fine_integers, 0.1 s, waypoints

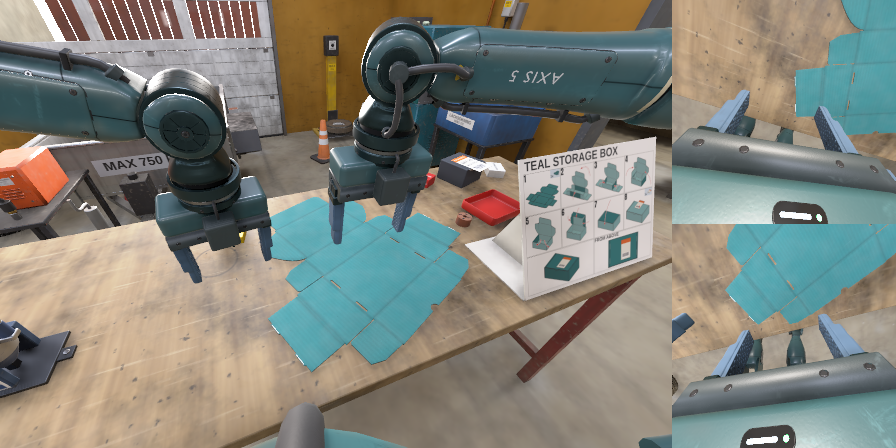R 406 -86 248, 9 3 -100, 20 -98 -1, 86. L 393 111 213, 12 7 -99, 36 -93 -2, 86. Base. Head -6 38. Camera 115 -9 486, 78 -8 -61, -10 -99 0
40576,-8631,24799,-30990,-3076,-1490,8600,39260,11104,21331,-30357,-5673,-2045,8600,0,0,0,-1035,6618

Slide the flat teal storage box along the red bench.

44084,-12072,21296,-30824,-3866,-2052,8600,40356,7415,18971,-30095,-6471,-2297,8600,10,8,0,-898,6586
